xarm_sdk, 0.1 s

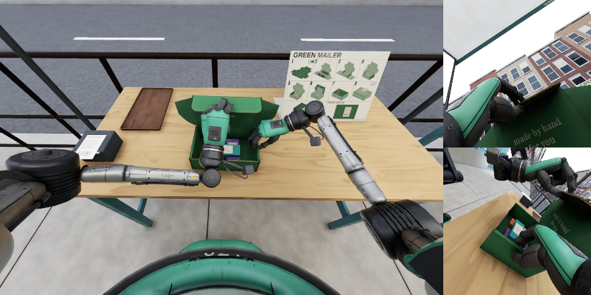R 477 -142 66, 1 25 -97, 0 97 25, 4, tips 16 41 124, 24 61 125, 7 60 125, -10 42 56, -22 41 51. L 505 -15 234, 97 -18 -17, -18 -1 -98, 0, tips 17 -41 124, 28 -53 125, 9 -54 125, -10 -43 56, -22 -42 51. Base. Head 0 49. Camera 112 0 552, 60 0 -80, 0 -100 0
right.set_servo_cartesian([477.1, -141.6, 65.7, 165.2, 0.3, 179.8])
right.set_gripper_position(36)
right.move_thumb(15.7, 41.0, 123.6)
right.move_index(23.6, 60.7, 124.5)
right.move_middle(7.0, 59.6, 125.4)
right.move_ring(-10.3, 41.8, 55.9)
right.move_little(-21.8, 41.5, 50.8)
left.set_servo_cartesian([504.8, -15.3, 234.4, -99.9, -2.2, -99.9])
left.set_gripper_position(0)
left.move_thumb(17.2, -40.8, 124.3)
left.move_index(27.8, -52.8, 125.3)
left.move_middle(9.3, -54.2, 124.9)
left.move_ring(-9.9, -42.8, 56.0)
left.move_little(-22.0, -42.0, 51.0)
base.move(0.0, 0.0, 0.0)
head.move(-0.1, 48.6)

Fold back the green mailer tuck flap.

right.set_servo_cartesian([477.7, -142.1, 66.1, 165.1, 0.3, 179.9])
right.set_gripper_position(0)
right.move_thumb(19.3, 67.7, 110.1)
right.move_index(21.7, 49.4, 120.5)
right.move_middle(5.6, 44.7, 118.3)
right.move_ring(-10.6, 42.0, 55.8)
right.move_little(-21.3, 41.5, 50.7)
left.set_servo_cartesian([506.8, -16.3, 225.6, -99.9, -1.7, -99.9])
left.move_thumb(19.5, -69.5, 110.0)
left.move_index(20.3, -37.8, 118.3)
left.move_middle(4.4, -37.8, 116.2)
left.move_ring(-10.0, -43.0, 56.0)
left.move_little(-21.6, -42.1, 50.9)
